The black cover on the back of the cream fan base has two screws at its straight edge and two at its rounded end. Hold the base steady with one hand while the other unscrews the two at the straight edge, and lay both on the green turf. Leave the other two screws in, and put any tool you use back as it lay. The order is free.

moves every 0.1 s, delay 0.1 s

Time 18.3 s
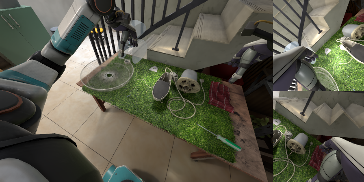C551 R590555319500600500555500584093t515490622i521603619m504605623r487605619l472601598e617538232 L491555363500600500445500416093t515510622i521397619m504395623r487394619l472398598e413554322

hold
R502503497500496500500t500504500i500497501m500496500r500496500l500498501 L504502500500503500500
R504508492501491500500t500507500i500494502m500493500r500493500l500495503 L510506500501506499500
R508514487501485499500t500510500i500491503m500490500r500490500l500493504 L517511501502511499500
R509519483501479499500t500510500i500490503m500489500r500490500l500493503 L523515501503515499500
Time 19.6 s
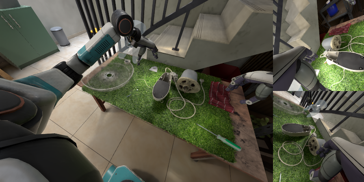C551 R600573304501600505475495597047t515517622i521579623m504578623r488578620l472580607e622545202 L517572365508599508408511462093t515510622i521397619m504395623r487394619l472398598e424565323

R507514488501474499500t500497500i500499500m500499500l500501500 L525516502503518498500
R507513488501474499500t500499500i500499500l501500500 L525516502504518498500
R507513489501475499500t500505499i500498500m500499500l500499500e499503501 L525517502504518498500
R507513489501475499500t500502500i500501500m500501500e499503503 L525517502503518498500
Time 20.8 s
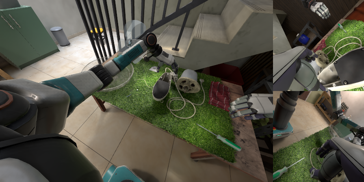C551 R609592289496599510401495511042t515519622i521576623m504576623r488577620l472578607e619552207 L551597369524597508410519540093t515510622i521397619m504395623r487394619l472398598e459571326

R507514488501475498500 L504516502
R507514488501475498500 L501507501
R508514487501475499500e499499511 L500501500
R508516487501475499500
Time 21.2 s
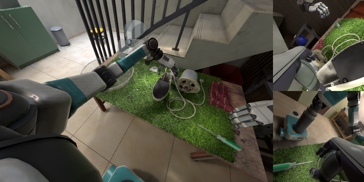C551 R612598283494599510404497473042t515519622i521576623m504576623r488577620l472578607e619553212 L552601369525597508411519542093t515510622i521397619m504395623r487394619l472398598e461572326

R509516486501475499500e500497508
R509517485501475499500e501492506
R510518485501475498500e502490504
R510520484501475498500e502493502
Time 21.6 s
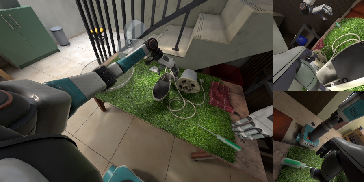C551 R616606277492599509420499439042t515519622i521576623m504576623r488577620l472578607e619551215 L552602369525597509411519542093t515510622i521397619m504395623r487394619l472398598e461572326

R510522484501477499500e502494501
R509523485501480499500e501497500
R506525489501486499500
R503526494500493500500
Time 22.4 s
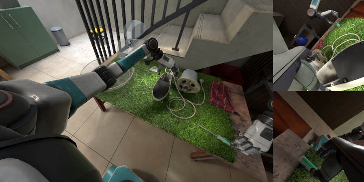C551 R620621270490599508444501417042t515519622i521576623m504576623r488577620l472578607e618552216 L552601369525597508411519542093t515510622i521397619m504395623r487394619l472398598e461572326

hold
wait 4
R501508500t500502500i500498500m500498500r500497500l500498501 L500508501
R502517500t500503500m500499500 L500517502500500501500
R501521500t500508499i500495500m500498500 L500522503
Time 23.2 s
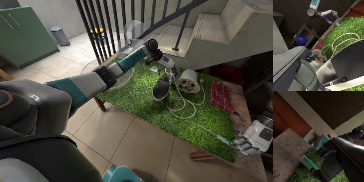C551 R621625270490599508444501417039t515521622i521574623m504575623r488575620l472577607e618554217 L552605370524597508411518542093t515510622i521397619m504395623r487394619l472398598e462573325

R500519500t499500500i500499500m499500500 L501520503t500498500i500501501m500502500r500502500l500501501
R500515500t500499500m500499500 L501516503t500495500i500504501m500505500r500505500l500503502
R500512500m500499500 L501512502m500505500r500505500
Ri500501500 L500506501t500495500i500503501m500505500r500505500l500503502
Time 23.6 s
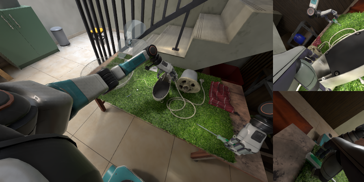C551 R621632270490599508443501417036t515522622i521573623m504574623r488574620l472576608e616556218 L552612371524597508411518542093t515506622i521399620m504398623r488398620l472400600e463574324

R500501500 Lt500495500m500505500r500505500l500504502
Lt500495500m500505500r500505500
Lt500495500i500503501m500505500r500504500l500503502
Lt500495500i500504501m500505500r500504500l500503501
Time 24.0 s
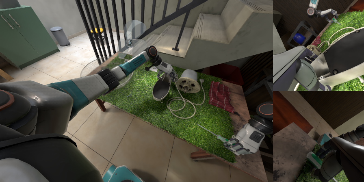C551 R621633270490599507444501417036t515522622i521573623m504574623r488574620l472576608e616557219 L552613371524597508411518542081t515500622i521402621m504405623r488405620l472405602e464575324

Lt500496500i500504501m500505500r500504500l500503501
Lt500496500i500499500m500505500r500504500
Rt500501500i500498500m500499500r500497500l500498500 Lt500501500m500505500r500504500l500499500
Rt500504500i500495500m500495500r500494500l500495500 Lt500502500m500505500r500504500
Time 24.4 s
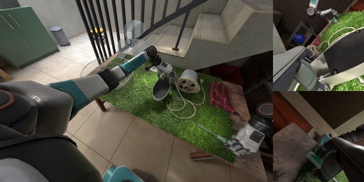C551 R621633270490599507444501417036t515522622i521573623m504574623r488574620l472575608e616557219 L552613371524597508411518542076t515497622i521402621m504411623r488410620l472407603e464575324

R500499500r500494500l500494500 Lt500501500m499500500r500502500
Rt500504500i500493500m500495500r500494500l500493500 Lt500494500i500503501m500501500l501503501
Rt500503500i500493500m500495500r500494500l500493500 Lt500487500i500506502m500503500l501504502
Rt500503500i500494499m500495500r500494500l501494500 Lt500484500i500508502m500505500
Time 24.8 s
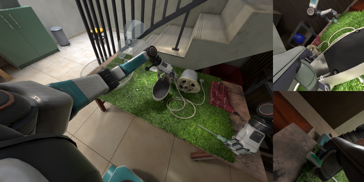C551 R621632270490599508444501417025t515527622i521566623m504567623r488566620l472567608e616557219 L552613371524597508411518542074t515496622i521403621m504412623r488412620l472409603e464575324

Rt500504500i500493499m500495500r500494500l501496500 Lt501485500
Rt500499500i500499500m500495500r500494500l500496500 Lt501484499i500508501m500506499r500501500l500502501
Ri500501500m500495500r500494499l500496500
Rt500507498i500498499m500500499r500498499l500498500
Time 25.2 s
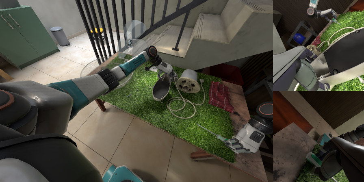C551 R621632270490599508444501417023t515525622i521564623m504563623r488560620l472562608e616557219 L552613371524597508411518542071t515495622i521405621m504412623r488412620l472411604e464575324

R500499500t501515496i500495499m500500499
R500493499t501519494i500492498m500499498
R499486500t500516495m500496498r500498499
R499477500t500514496i499490498
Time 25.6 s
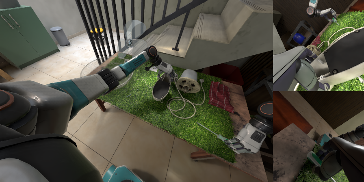C551 R621630270491599508444501417020t516529621i522564623m504564622r487560620l473561608e616556218 L552613371523597508411518542071t515495622i521405621m504412623r488413620l472412605e464574324

R499471500500502500500
R498471501500509500500e506486493
R496475504499516500500m501496499
R495479505499521500500
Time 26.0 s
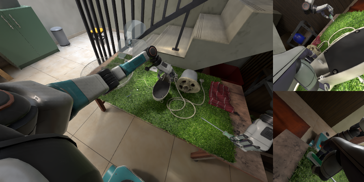C551 R620620271492599508436501423020t516528622i521564623m503563622r487560619l473561608e618552215 L552614371523597508411518542071t515495622i521406621m504412623r488413620l472412605e464575324

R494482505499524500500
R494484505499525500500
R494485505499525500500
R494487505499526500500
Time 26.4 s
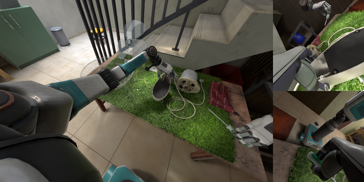C551 R618611274496600509411500454020t516528622i521564623m504563623r487560619l473561608e620550209 L552614371524597508411518542071t515495622i521406621m504412623r488413620l472412605e464574324

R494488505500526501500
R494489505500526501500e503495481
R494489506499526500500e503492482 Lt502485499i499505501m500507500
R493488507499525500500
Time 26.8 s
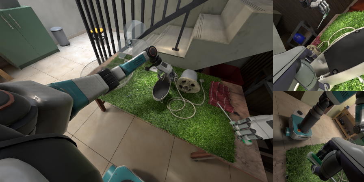C551 R615606276499600509400500493020t516528622i521564623m504563623r487560619l473561608e621547202 L552613371523597508411518542071t515495622i521405621m504412623r488413620l472412605e464574324

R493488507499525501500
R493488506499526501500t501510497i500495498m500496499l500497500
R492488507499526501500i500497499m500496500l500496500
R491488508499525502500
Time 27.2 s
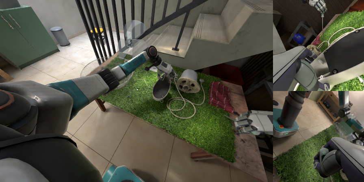C551 R612601279501600507405499531000t516543618i521555621m504557621r487558619l472558608e622545194 L552613371524597508411518542071t515495622i521405621m504412623r488413620l472412605e464574324

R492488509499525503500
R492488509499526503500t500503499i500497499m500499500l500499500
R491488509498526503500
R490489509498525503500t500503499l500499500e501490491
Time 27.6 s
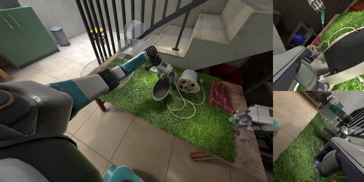C551 R609597283500600505421497561000t516544618i521555621m504556621r487558619l472556607e621544190 L552613371524597508411518542071t515495622i521405621m504412623r488413620l472412605e464574324

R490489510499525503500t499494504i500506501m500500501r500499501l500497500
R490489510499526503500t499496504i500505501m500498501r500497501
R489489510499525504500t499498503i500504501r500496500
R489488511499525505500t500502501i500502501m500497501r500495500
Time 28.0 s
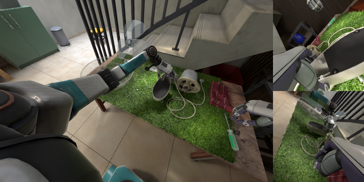C551 R604592287497600503449496586002t515540621i521559622m504554622r487556620l472554607e622540186 L552613371524597508411518542071t515495622i521405621m504412623r488413620l472412605e464574324

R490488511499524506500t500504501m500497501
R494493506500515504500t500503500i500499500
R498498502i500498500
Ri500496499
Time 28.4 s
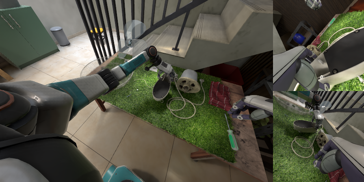C551 R601589291491600504475494597000t515543622i521560622m504552624r487552620l472553607e622539185 L552613371524597508411518542071t515495622i521405621m504412623r488413620l472412605e464575324

Rt500497500i500496499m500503499r500503500l500504501
R503503497500496499500t500494500i501500500m499509500r500507500l500507501
R507508493501491498500t500491500i500505501m500510500r500510500l500509501
R511513490502485497500t500489500i500509502m500510500r500510500l500507500
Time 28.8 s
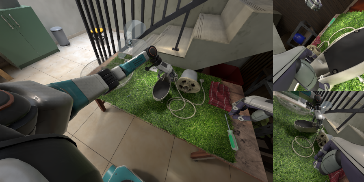C551 R602590290492600504471494595003t515539622i521557622m504557623r487557620l472559608e622539185 L552613371524597508411518542071t515494622i521405621m504412623r488413620l472412605e464574324

R515516488502481497500t500489500i500510501m500510500r500511500l500511500
R516518487502479496500t500488500i500511501m500511500r500510500l500512500
R516519486502478496500t500488500i500511500m500511500r500511500l501509499
R516519486502477496500r500508500l500508499
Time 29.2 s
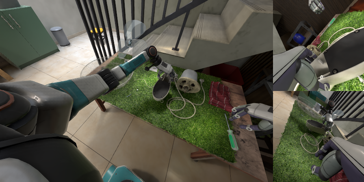C551 R608597285496600505445493583030t515525622i521570624m504571623r487570620l472572608e621541184 L552613371524597508411518542071t515495622i521405621m504412623r488413620l472412605e464574324

R516518487502477495500
R516518487502478495500l500503500 Li501506501
R516518487502478495500l500502500
R516519486502478495500
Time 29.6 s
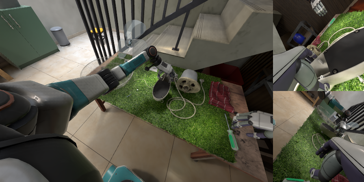C551 R617606279501600508417496556042t515519622i521576623m504576623r487576620l472578607e621545187 L552613371524597508411518542071t515495622i521405621m504412623r488413620l472412605e464574324

R516520486501478495500
R514522488501480496500e500505512
R512523490501484497500
R508524493501490498500
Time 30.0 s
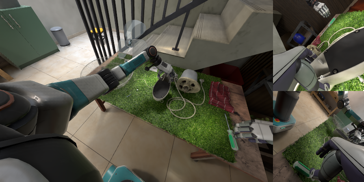C551 R623616274503599511405500530042t515519622i521576623m504576623r487576620l472579607e621548192 L552613371524597508411518542071t515495622i521405621m504412623r488413620l472412605e464574324

R503526497
R501518499500499499500
hold
R500500500
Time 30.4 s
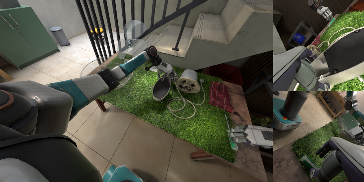C551 R624624273504599511403501526042t515519622i521576623m504576623r487576620l472579607e620552193 L552613371524597508411518542071t515495622i521405621m504412623r488413620l472412605e464575324

hold
Rt500501500i500498500m500498500r500498500l500499500
R500505500t500503500i500497500l500497500
R500512500t500508498i500495499m500497499r500498500
R500515500t500502500i500499500m500499500
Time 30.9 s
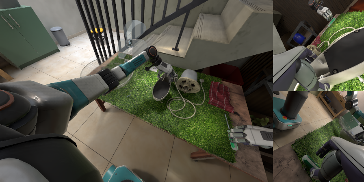C551 R624626273504599511404501526036t515522622i521573623m504574623r487575620l472576607e619553194 L552613371524597508411518542071t515495622i521405621m504412623r488413620l472412605e464574324

R500514500l501498501
R500513500
R500510500
R500505500l500501500
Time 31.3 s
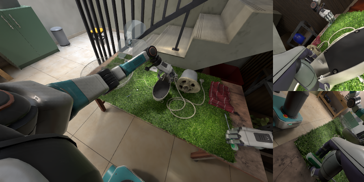C551 R624632273504599511404501526036t515522622i521573623m504574623r487574620l473574608e619555195 L552613371524597508411518542071t515495622i521405621m504412623r488413620l472412605e464574324

R500502499
hold
Rt500503500i500496500m500496500r500497500l500498500
Rt500505500i500494500m500494500r500494500l500495500
Ri500493500m500494500l500495500
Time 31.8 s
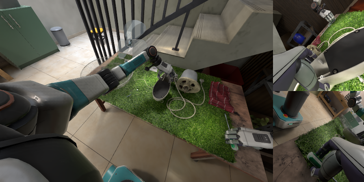C551 R624633273504599512404501526034t515523622i521572623m504571623r487573620l473574608e619556196 L552613371524597508411518542071t515495622i521405621m504412623r488413620l472412605e464574324

Rt500504500i500492500m500494500r500494500l500494500
Rt500504500i500491499m500494500r500494500l500494500
R500500500t500504500i500491499m500494500r500494500l500495500
Rt499500500i500497500m500499500r500494500l500495500
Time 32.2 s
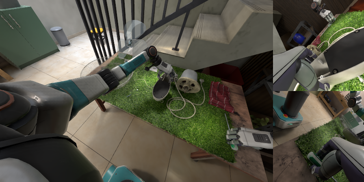C551 R624633273504599511404501526022t515527622i521564623m504564624r487564620l473566608e619556196 L552613371524597508411518542071t515495622i521405621m504412623r488413620l472412605e464575324

Rt500506498i500497499m500499499r500494500l500494500
Rt501513496i500495499m500498498
Rt502517494i500492498m500496498r500497499
Rt501515495r501496499
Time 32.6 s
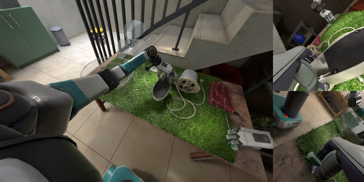C551 R624633273504599511404501526020t516529622i521564623m504563623r487560620l473560608e619556196 L552613371524597508411518542071t515495622i521405621m504412623r488413620l472412605e464575324

Ri499490498
Rm500495499
hold
hold
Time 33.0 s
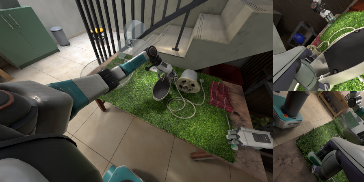C551 R624633273504599511404501526019t516529622i521563623m504563623r488559620l473560608e618556196 L552613371524597508411518542071t515495622i521405621m504412623r488413620l472412605e464574324

hold
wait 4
R500498500t500516495i500492498m500498498r500497499
R500494500
R500489500
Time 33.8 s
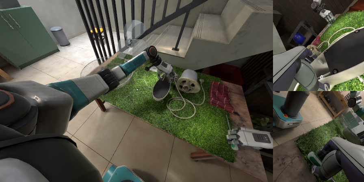C551 R624632273504599511404501526020t516528622i521563623m504563623r488559620l473560608e618556196 L552613371524597508411518542071t515495622i521405621m504412623r488413620l472412605e464574324

R500483500
R500480500
R500481499
R500486499 Li500504501
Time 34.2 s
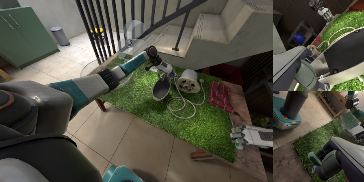C551 R624625273504599512404501526020t516529622i521563623m504563622r487559620l473560608e619553194 L552613371524597508411518542071t515495622i521405621m504412623r488413620l472412605e464574324

R499493500
Re501496500
R500499500
hold
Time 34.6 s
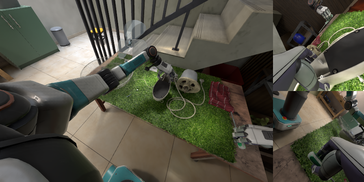C551 R624623273504599511404501526020t516529622i521563623m504563622r487559620l473560608e620551193 L552613371524597508411518542071t515494622i521404621m504412623r488413620l472412605e464574324

hold
R497495501500505501500t499515495m501497499
R495489504500511501500
R494484506500517500500
